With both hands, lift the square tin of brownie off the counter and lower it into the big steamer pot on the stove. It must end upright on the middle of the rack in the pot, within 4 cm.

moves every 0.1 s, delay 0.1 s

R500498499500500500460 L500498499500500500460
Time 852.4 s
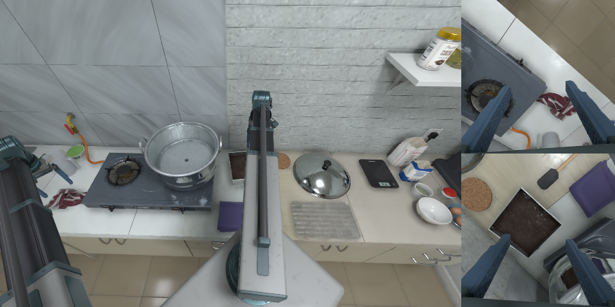C549 R531675421500600499427500432080e528612396 L327675356499600500427500431080e344612337

R500498499501501500460 L505498500501500500460
R501498499502501501460 L512498503502501501460
R502498500502502501500 L521498506502503501461
R503498501503503502467 L529498509503503501500
R503498502505504502500 L538498513504504502500
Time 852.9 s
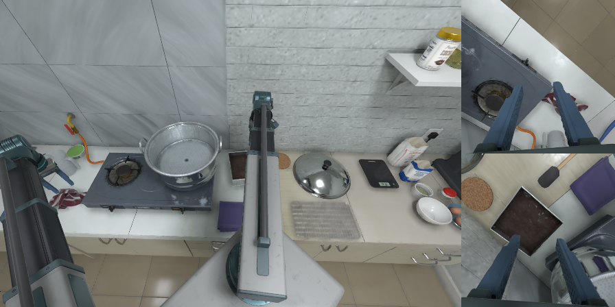C549 R531675422499600502425501434046e529612395 L334675359498600503425501433040e349612337

R504498502506505502500 L545498515505505503500
R504497502506505503500 L550497517506505503500
R504497502506505503500 L551497517506505502500
R504497503506506503500 L551497517506506502500
R504496503505506503500 L550496517506506503500
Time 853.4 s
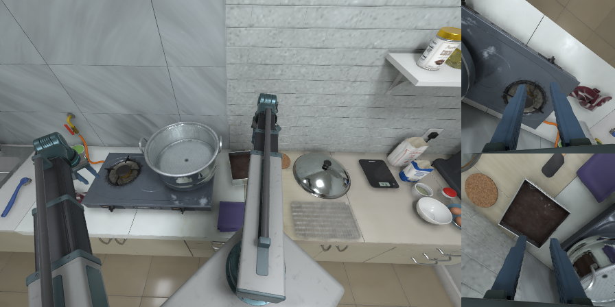C549 R533674424495599513419503441034e532612390 L359674368494599513419503441034e374612338

R505496503506505502500 L551496517506505502500
R506495502506505502500 L550496516506505502500
R506495502506505503500 L550496517506505502500
R506495502506505503500 L551495517506505502500
R506495502506505502500 L551495516506505502500
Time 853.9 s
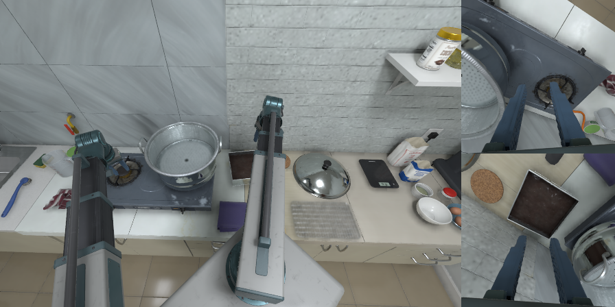C549 R536673426492597524414505450034e536612386 L387673378491597524414505450034e400612339

R506495502506505502500 L551495516506506503500
R506494503506505503500 L551494516506506502500
R507494503506505503500 L551494516506505502500
R507493502505505502500 L550494516506505502500
R506493501505505502500 L550494516505505502500
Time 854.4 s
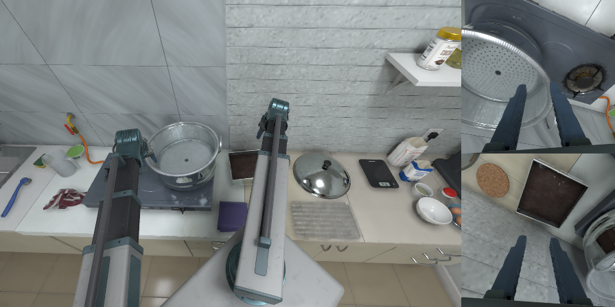C549 R540670428490593535409506459034e539612381 L416670388489593535409505459034e425612340

R507493502506505503500 L550493516506505502500
R508493502506505503500 L551493515506505502500
R508492502506505502500 L551493515505505502500
R508492501505505502500 L550493515505505502500
R508492501505505502500 L550492515506505502500
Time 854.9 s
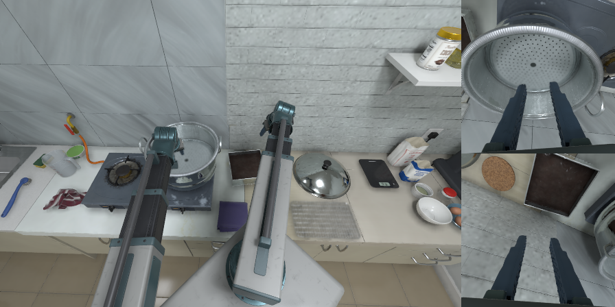C549 R544668430490589545405505469034e543612377 L444667398489589545405504468034e449612343

R508492501506505502500 L551492515506505502500
R508492501506505503500 L551492515505505502500
R509491501506505503500 L551492515506506502500
R509491501506505502500 L551492514506506502500
R509491501505505502500 L551492514505505502500
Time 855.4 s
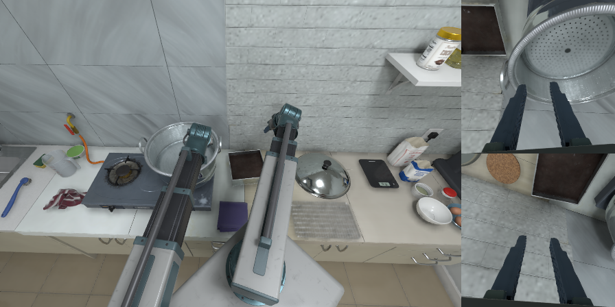C549 R549664431490583555402503478034e546612373 L473664406490583555402503478034e472612346

R509492501505505502500 L548492513505504502500
R508492500504504502500 L542492511505504502500
R506493500504503502500 L535493509504504502500
R505493500503503501500 L529494507503503501500
R504494500503502501500 L522495505503502500500
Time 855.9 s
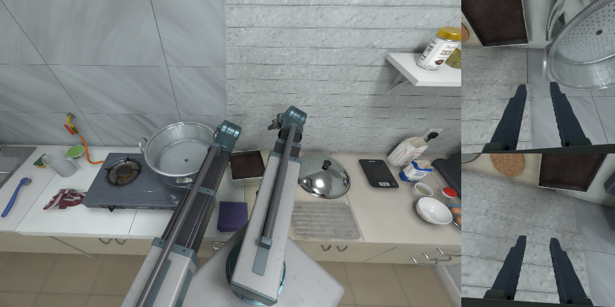C549 R553661432492578562401501486034e549612369 L497661413491578562401500486034e492612349

R503495499502501501500 L516496504502502500500
R502497499501501500500 L510497502
hold
hold
hold
hold
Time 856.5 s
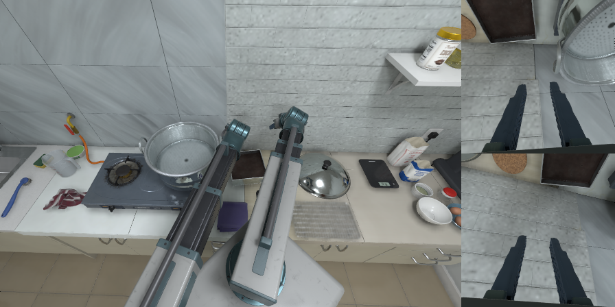C549 R554660433493576564401500488034e549612368 L503660415493576564401500488034e498612351

hold
R499500498 L500500499
R499504498e501506500 L500504499e502506500
R500508499e501511500 L500509498e501511500
R500512499e501514501 L499512499e501514500
R500516499e501517501 L499516499e501517500
